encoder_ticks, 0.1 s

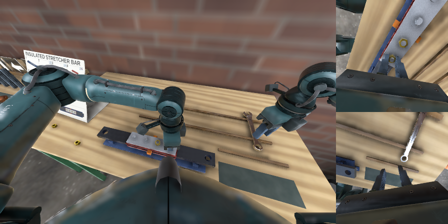R joints 83 82 -77 129 -87 95 -148, 330 -329 127, 0 0 -100, 26 -97 0, 34. L joints 89 15 -94 116 88 -87 -165, 313 -8 75, 0 0 -100, 100 6 0, 18. Torso joints 382. Base. Head 0 46. Camera 109 1 461, 70 0 -72, 0 -100 0
2996,2985,1172,3516,1062,3134,362,34,3060,2216,981,3371,3045,1058,168,18,382,0,0,2048,2049,2570

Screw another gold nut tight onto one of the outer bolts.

2996,2984,1172,3514,1062,3134,361,34,3059,2214,980,3367,3043,1059,153,33,382,0,0,2048,2050,2570
